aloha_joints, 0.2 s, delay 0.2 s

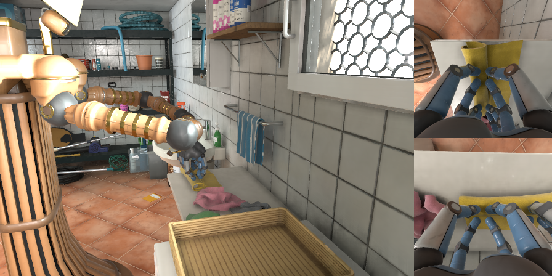R joints 33 80 -98 111 70 -85 37, 633 -48 57, 14 0 -99, 73 68 10, 25, tips 0 -22 178, 22 0 178, 0 22 179, -23 0 179. L joints 37 82 -100 112 71 -82 -61, 637 86 56, 13 0 -99, 73 67 10, 24, tips 0 23 179, 22 0 179, 0 -21 178, -22 0 179. Torso joints 279. Base. Camera 264 -1393 611, 29 92 -25, 95 -31 -1
[0.649, 1.432, -1.738, 1.959, 1.242, -1.435, -1.058, 0.12, 0.000, 0.023, 0.179, 0.022, 0.000, 0.179, 0.000, -0.021, 0.178, -0.022, 0.000, 0.179, 0.573, 1.401, -1.709, 1.938, 1.219, -1.478, 0.653, 0.13, 0.000, -0.022, 0.178, 0.022, 0.000, 0.178, 0.000, 0.022, 0.179, -0.023, 0.000, 0.179, 0.279, 0.000, 0.000, 0.000]

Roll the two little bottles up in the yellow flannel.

[0.641, 1.441, -1.715, 1.924, 1.289, -1.451, -1.094, 0.24, 0.000, 0.031, 0.179, 0.033, 0.000, 0.179, 0.000, -0.036, 0.180, -0.030, 0.000, 0.179, 0.567, 1.409, -1.687, 1.905, 1.265, -1.493, 0.617, 0.22, 0.000, -0.032, 0.179, 0.035, 0.000, 0.179, 0.000, 0.031, 0.180, -0.031, 0.000, 0.179, 0.279, 0.000, 0.000, 0.000]
